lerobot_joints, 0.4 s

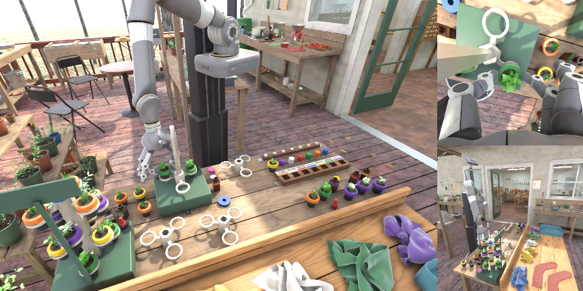R joints 87 58 13 109 -1 12 12, 236 -476 921, 21 -3 -98, -13 -99 0, 45, tips 0 -36 176, 30 95 176, 0 32 178, -30 95 176. Torso joints 995. Base. Camera 965 -742 1520, -66 51 -55, 62 78 -2
{"j1.pos": 87.3, "j2.pos": 57.6, "j3.pos": 13.1, "j4.pos": 108.7, "j5.pos": -1.0, "j6.pos": 12.5, "j7.pos": 12.0, "grip.pos": 29, "thumb_x.pos": 0.0, "thumb_y.pos": -35.5, "thumb_z.pos": 175.7, "index_x.pos": 30.3, "index_y.pos": 95.1, "index_z.pos": 176.1, "middle_x.pos": 0.0, "middle_y.pos": 32.5, "middle_z.pos": 177.8, "ring_x.pos": -30.3, "ring_y.pos": 94.9, "ring_z.pos": 176.5, "t1.pos": 995.3, "forward.pos": 0.0, "left.pos": 0.0, "turn_left.pos": 0.0}

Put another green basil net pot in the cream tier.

{"j1.pos": 87.1, "j2.pos": 60.3, "j3.pos": 12.9, "j4.pos": 107.5, "j5.pos": -0.7, "j6.pos": 10.7, "j7.pos": 12.1, "grip.pos": 20, "thumb_x.pos": 0.0, "thumb_y.pos": -34.5, "thumb_z.pos": 175.2, "index_x.pos": 30.3, "index_y.pos": 95.8, "index_z.pos": 175.6, "middle_x.pos": 0.0, "middle_y.pos": 31.0, "middle_z.pos": 177.3, "ring_x.pos": -30.3, "ring_y.pos": 95.7, "ring_z.pos": 176.0, "t1.pos": 995.4, "forward.pos": 0.0, "left.pos": 0.0, "turn_left.pos": 0.0}
